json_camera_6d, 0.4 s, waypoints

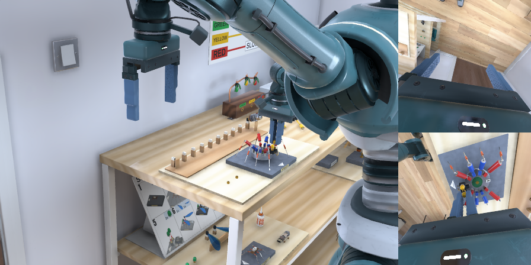R 235 22 1451, -4 93 37, -80 -25 55, 9. L -85 -52 861, -4 93 37, -48 31 -82, 110. Base. Camera 647, 3 -93 -37
{"right": {"position": [0.235, 0.022, 1.451], "rotation": [-0.604, 0.271, -0.749, -0.796, -0.248, 0.552], "gripper": 0.009}, "left": {"position": [-0.085, -0.052, 0.861], "rotation": [0.874, 0.209, -0.438, -0.484, 0.310, -0.819], "gripper": 0.110}, "base": [0.000, 0.000, 0.000]}

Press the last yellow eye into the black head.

{"right": {"position": [0.235, 0.030, 1.454], "rotation": [-0.604, 0.272, -0.749, -0.796, -0.248, 0.552], "gripper": 0.000}, "left": {"position": [-0.085, -0.052, 0.861], "rotation": [0.874, 0.209, -0.438, -0.484, 0.310, -0.819], "gripper": 0.110}, "base": [0.000, 0.000, 0.000]}
